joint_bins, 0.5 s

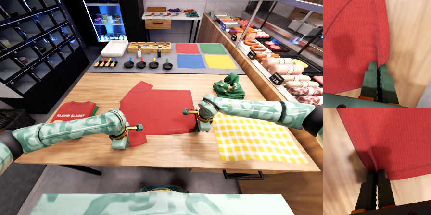R joints 76 44 -96 109 -139 89 -47, 422 -192 815, 1 0 -100, 100 -2 1, 5. L joints 55 46 -79 124 90 -107 19, 339 173 815, -2 -1 -100, -100 0 2, 4. Torso joints 322. Base. Head 0 52. Camera 147 0 1351, 62 0 -78, 0 -100 0

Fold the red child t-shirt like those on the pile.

127 138 124 159 117 135 146 14 125 137 120 156 124 122 151 2 128 128 128 128 128 128
